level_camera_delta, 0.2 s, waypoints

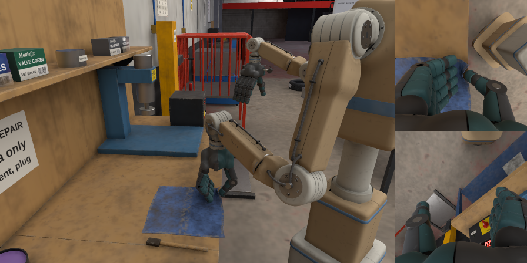R 299 369 1434, 0 100 0, -78 0 -63, 156, tips 0 -96 181, 43 93 184, 14 93 184, -14 93 184, -43 93 184. L 63 569 824, -1 100 1, 99 1 -11, 17, tips 0 23 180, 43 -20 183, 14 -20 183, -14 -20 183, -43 -20 183. Camera 596, 0 38 93, 100 1 0

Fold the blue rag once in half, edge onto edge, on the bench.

R499500500500500500500 L497501500500500498491t500495500i500505500m500505500r500505500l500505500
